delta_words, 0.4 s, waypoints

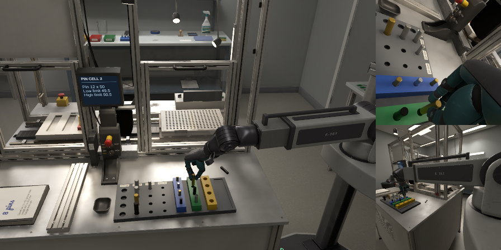R 39 729 913, 0 100 1, -85 0 53, 3, tips 15 38 122, 24 56 122, 6 55 123, -8 28 65, -17 31 57. Base. Camera 1718, 1 49 87, 100 -2 0

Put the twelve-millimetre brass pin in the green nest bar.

R left 1 down 26 tipaway 0 close 3t501508498i499495499m500496498r500500499l501500500 B500500500
